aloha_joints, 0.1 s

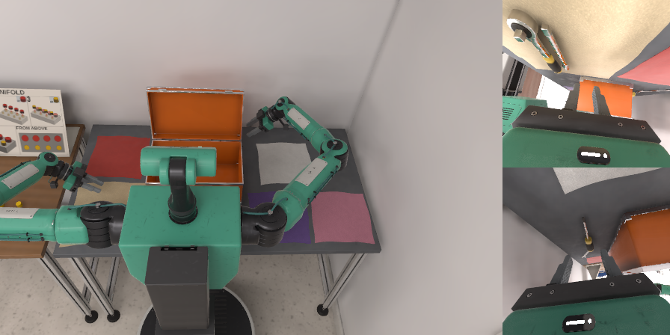R joints 89 44 -100 69 -41 65 -81, 713 -234 120, 0 72 -70, -100 0 0, 56. L joints 67 92 -88 111 141 -66 82, 400 385 85, -7 -80 -59, 100 -8 0, 25. Torso joints 641. Base. Camera -514 -97 1329, 63 -9 -77, -4 -100 8
[1.170, 1.604, -1.535, 1.930, 2.458, -1.157, 1.433, 0.23, 1.556, 0.777, -1.751, 1.207, -0.709, 1.134, -1.405, 0.51, 0.641, 0.000, 0.000, 0.000]

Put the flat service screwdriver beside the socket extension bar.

[1.204, 1.501, -1.477, 1.864, 2.395, -1.208, 1.526, 0.26, 1.536, 0.762, -1.746, 1.218, -0.714, 1.098, -1.404, 0.51, 0.641, 0.000, 0.000, 0.000]
